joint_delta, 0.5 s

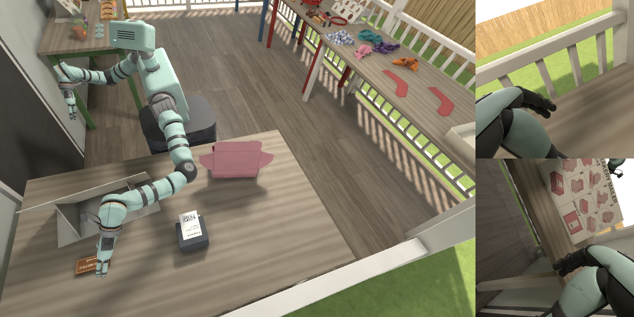R joints 50 35 -16 110 107 -111 -9, 498 -105 949, 31 2 -95, -5 100 0, 78, tips 13 -6 104, 18 85 106, 4 84 105. L joints -5 75 35 83 71 -84 101, 417 730 977, 45 -5 -89, -10 -99 0, 78, tips 13 6 104, 18 -85 105, 4 -84 105. Torso joints 205. Base. Camera 132 1078 1839, -30 -54 -79, -92 40 7

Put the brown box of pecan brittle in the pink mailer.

Rt500500500i500500500m500500500 L571425357496366580546501t500500500i500500500m500500500 B500500500
